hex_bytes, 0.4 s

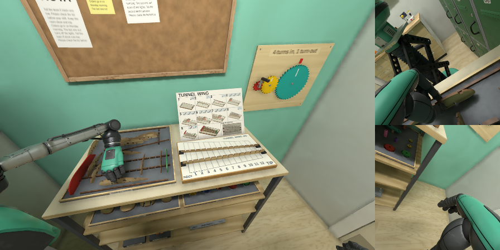R 489 584 55, 0 100 0, 27 0 96, 96, tips 15 -12 123, 21 106 124, 4 106 125, -13 107 122, -28 104 102. L -316 481 311, 2 99 -10, -24 10 97, 0, tips 15 -38 124, 16 -53 126, 6 -44 73, -10 -40 65, -21 -39 58. Base. Head 15 30. Camera 1375, -1 56 83, 100 2 0

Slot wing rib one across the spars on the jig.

8008008008008008000008008008008008008008008008008008008008008008008017E36E5800800800FFF8008008008008008008007FF7DF8018017D88067FF7DC800800800800800
